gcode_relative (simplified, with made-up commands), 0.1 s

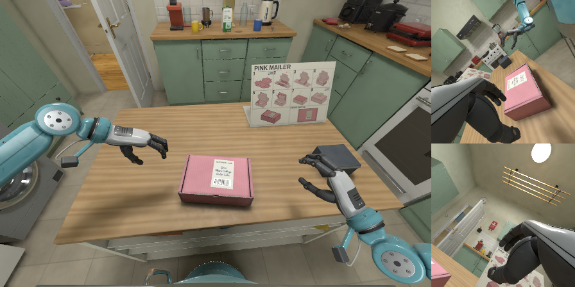R 374 -248 994, 77 42 -48, 49 10 87, 47, tips 15 16 125, 21 77 125, 4 78 126. L 428 197 983, 5 -16 -99, -27 95 -17, 59, tips 15 -10 124, 21 -83 125, 4 -84 125. Base. Head 0 49. Camera 141 0 1377, 66 0 -75, 0 -100 0

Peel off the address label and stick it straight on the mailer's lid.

M2
